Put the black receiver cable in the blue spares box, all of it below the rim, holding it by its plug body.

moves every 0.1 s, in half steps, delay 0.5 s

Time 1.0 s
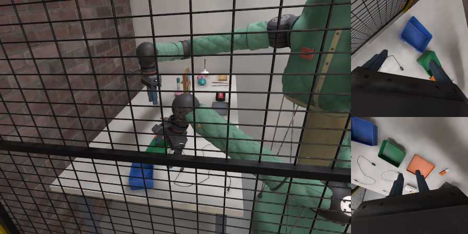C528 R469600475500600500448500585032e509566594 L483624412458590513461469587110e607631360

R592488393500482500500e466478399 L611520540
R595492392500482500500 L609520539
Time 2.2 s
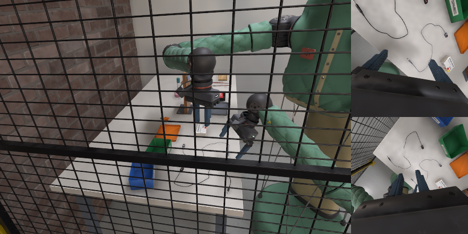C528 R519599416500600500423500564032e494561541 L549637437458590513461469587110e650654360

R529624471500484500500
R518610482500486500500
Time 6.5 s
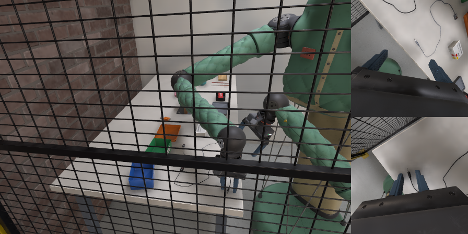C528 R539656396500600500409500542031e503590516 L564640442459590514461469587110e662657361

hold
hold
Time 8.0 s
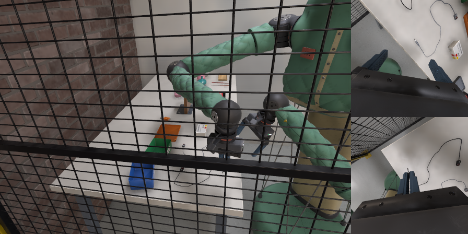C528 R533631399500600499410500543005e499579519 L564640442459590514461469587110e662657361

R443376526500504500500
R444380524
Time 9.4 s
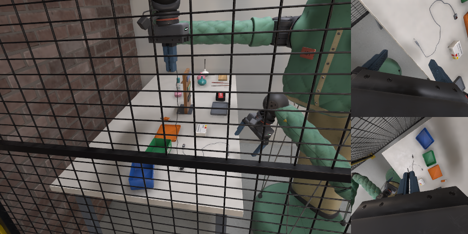C528 R493545413501600500412501548005e493533532 L564640443459590514461469587110e662657361

R459480497e503488480
R457492496500504500500e500504479
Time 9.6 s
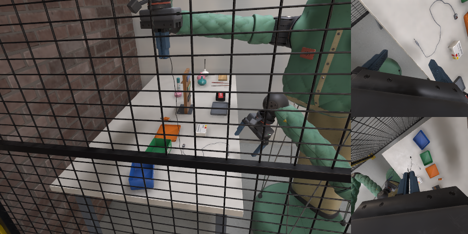C528 R488535414500600500413500549005e494520534 L564640443459590514461469587110e662658361

R453500497e498510479
R451498499500504500500
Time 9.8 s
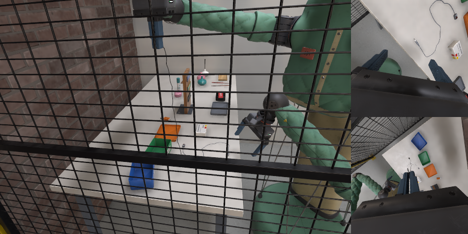C528 R485529415500600500414500550005e497509536 L564640443459590514461469587110e662658361

R449496498
R451496499499502502500
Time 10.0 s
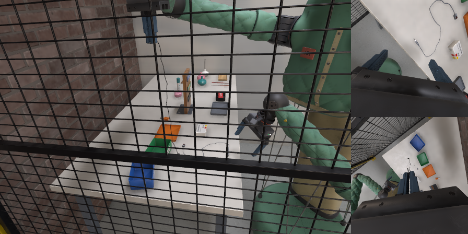C528 R480526414500600500414500551005e498503535 L564640443459590514461469587110e662657361

R453496497499502502500
R455496498
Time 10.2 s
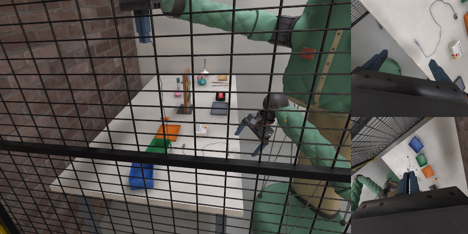C528 R476526414500600500415500552005e498503534 L564640443459590514461469587110e662658361

R461496497499502502500
R468498497499504502500
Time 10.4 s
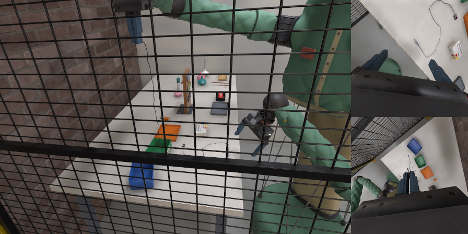C528 R470526414501600500415501553005e498503533 L564640443459590514461469587110e662657361

R474498497
R480496497500502500500
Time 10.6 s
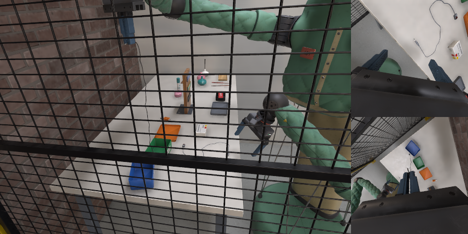C528 R464526414500600500415500553005e498503531 L564640443459590514461469587110e662657361

R487496496
R492496498
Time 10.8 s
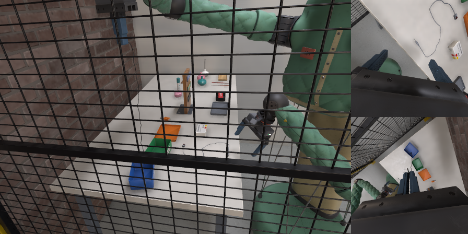C528 R460526413500600500416500554005e498504530 L564640443459590514461469587110e662657361

R496496499
hold
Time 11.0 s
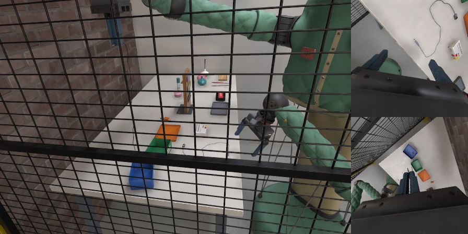C528 R456526413500600500417500555005e498504528 L564640443459590514461469587110e662657361

hold
R504498501
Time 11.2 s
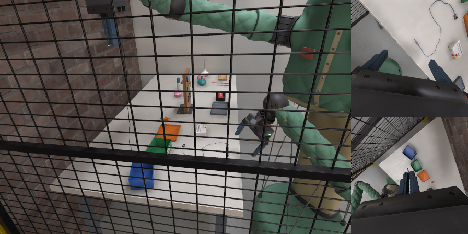C528 R454526412500600500417500556005e498504527 L564640443459590514461469587110e662657361

hold
hold
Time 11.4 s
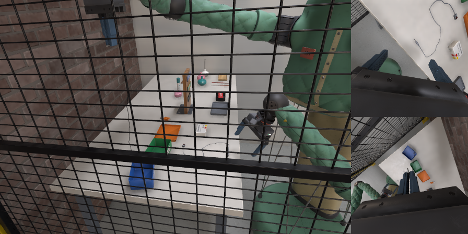C528 R453526412500600500417500555005e498504526 L564640443459590514461469587110e662657361

R504498499
hold
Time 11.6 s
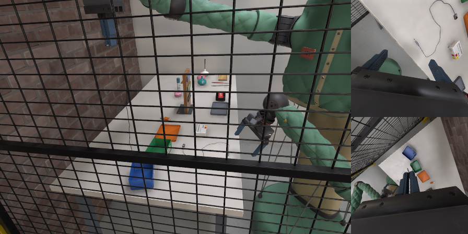C528 R453525412500600500417500556005e498504526 L564640443459590514461469587110e662657361

hold
R504496499
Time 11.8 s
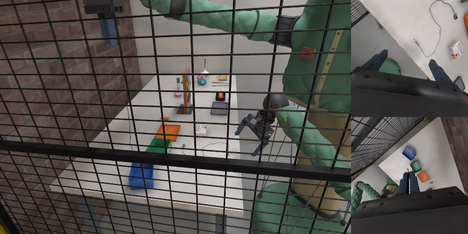C528 R453526412500600500417500556005e498504526 L564640443459590514461469587110e662657361

hold
hold
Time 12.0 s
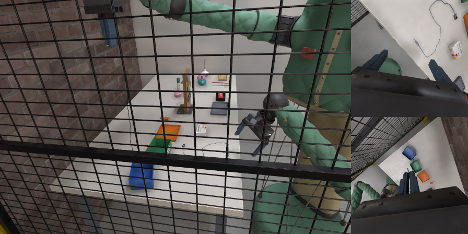C528 R453526412500600500417500556005e498504526 L564640443459590514461469587110e662657361

hold
hold
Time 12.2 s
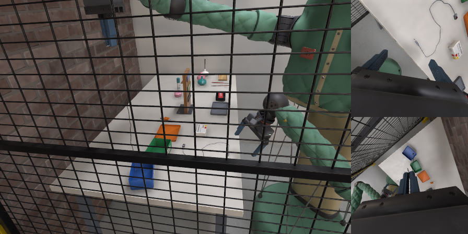C528 R453526412500600500417500556005e498504526 L564640443459590514461469587110e662657361

hold
hold
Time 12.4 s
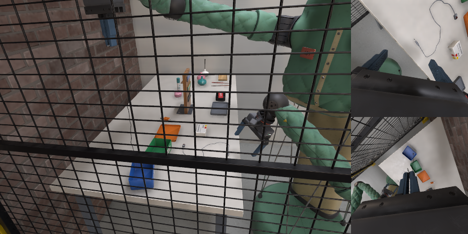C528 R453526412500600500417500556005e498504526 L564640443459590514461469587110e662657361

hold
hold
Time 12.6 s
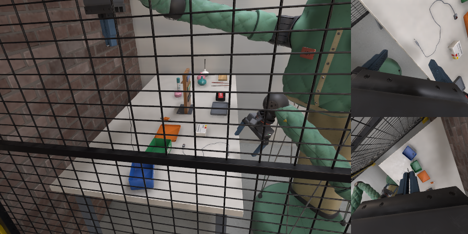C528 R453526412500600500417500556005e498504526 L564640443459590514461469587110e662657361

hold
hold
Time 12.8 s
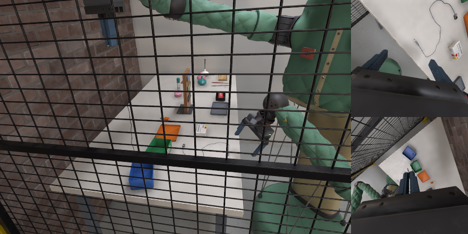C528 R453526412500600500417500556005e498504526 L564640443459590514461469587110e662657361

R509516511
R518534524
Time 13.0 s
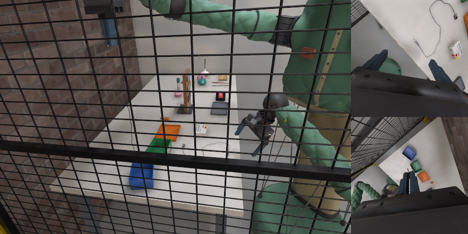C528 R453526412500600500417500556005e498504526 L564640443459590514461469587110e662657361

R538544550
R556538568e495524577
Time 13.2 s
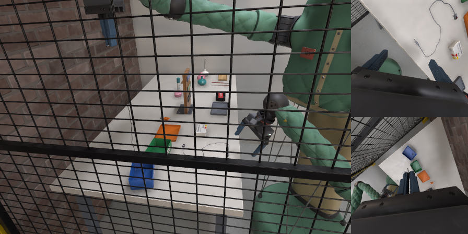C528 R453526412500600500417500556005e498504526 L564640443459590514461469587110e662657361

R562530574
R557520562
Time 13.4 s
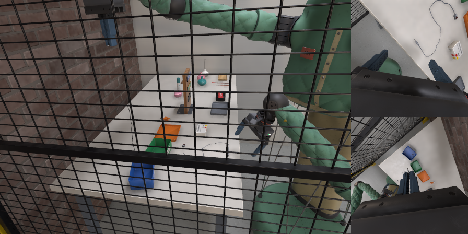C528 R453526412500600500417500556005e498504526 L564640443459590514461469587110e662657361

R541514540
R525510522
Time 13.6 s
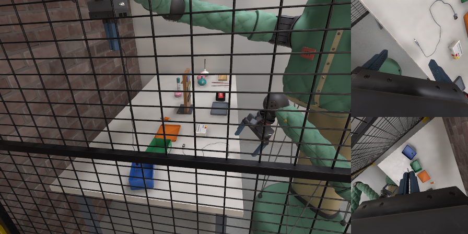C528 R455531415500600500417500556005e498506529 L564640442459590514461469587110e662657361

R512504508
hold
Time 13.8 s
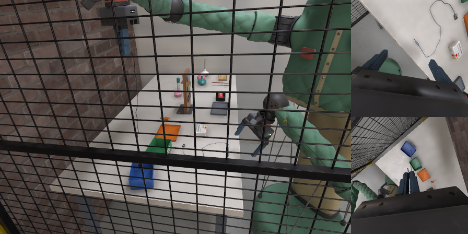C528 R461535422499600499417500556005e497508539 L564640443459590514461469587110e662657361

hold
hold
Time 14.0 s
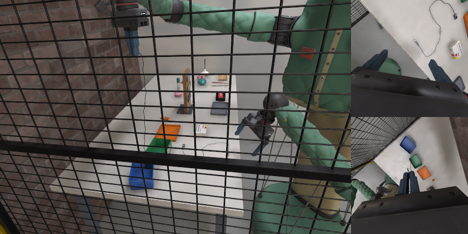C528 R466537428499600499417500555005e497509547 L564640443459590514461469587110e662657361

hold
hold
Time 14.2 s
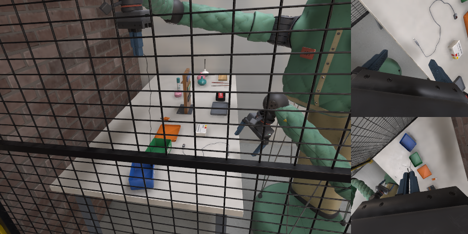C528 R468538430500600499417500556005e497511550 L564640443459590514461469587110e662657361

hold
R504496495
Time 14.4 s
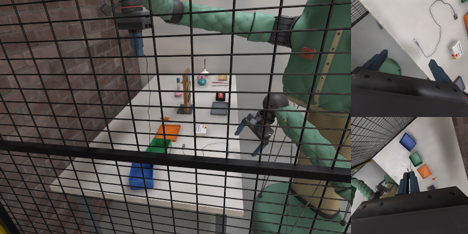C528 R468538430500600500417500556005e497511550 L564640443459590514461469587110e662657361

hold
hold
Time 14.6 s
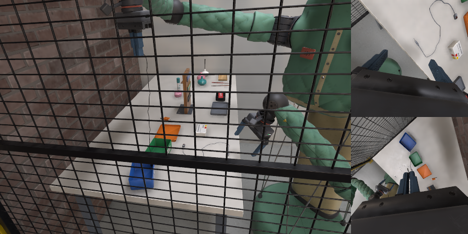C528 R468538431500600500417500556005e497511551 L564640443459590514461469587110e662658361

hold
hold
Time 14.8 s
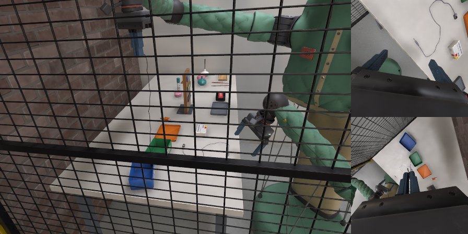C528 R468538431500600499417500556005e497511551 L564640443459590514461469587110e662657361

R503500490500502500500
R500504477
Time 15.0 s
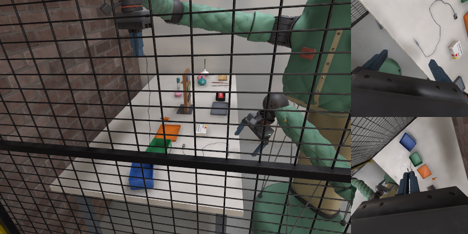C528 R468538430500600500417500555005e497511550 L564640443459590514461469587110e662657361

R497510453
R496512432
R500516411
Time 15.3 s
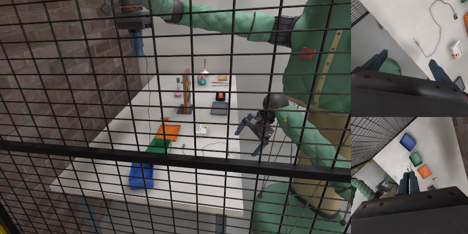C528 R468538430500600500417500555005e497511550 L564640443459590514461469587110e662657361

R506518398
R509526386499498502500e502506382
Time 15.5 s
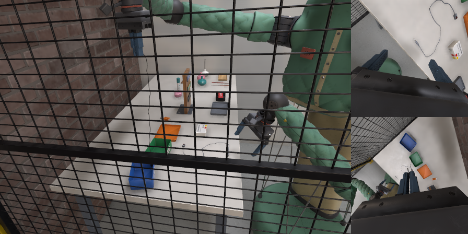C528 R468538429500600499417500556005e497511550 L564640443459590514461469587110e662657361

R506534381499496502500
R497544393499494502500
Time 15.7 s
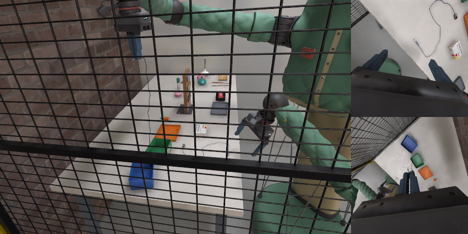C528 R467540424500600500417501556005e497511546 L564640443459590514461469587110e662657361

R483554414498498501500
R461558460498518501500
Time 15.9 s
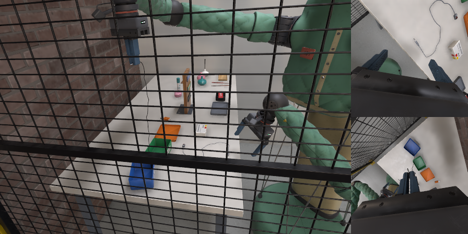C528 R467542414501600500417501556005e496511537 L564640443459590514461469587110e662657361

R446558508499540502500
R435556563499568502500
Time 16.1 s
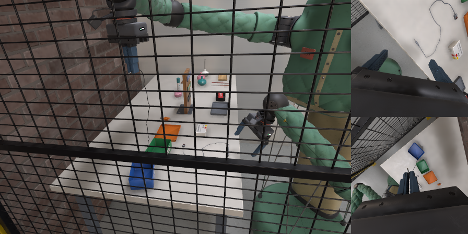C528 R467545402500600500417500556005e496512527 L564640443459590514461469587110e662658361

R438554603499588502500
R450550627498596499500
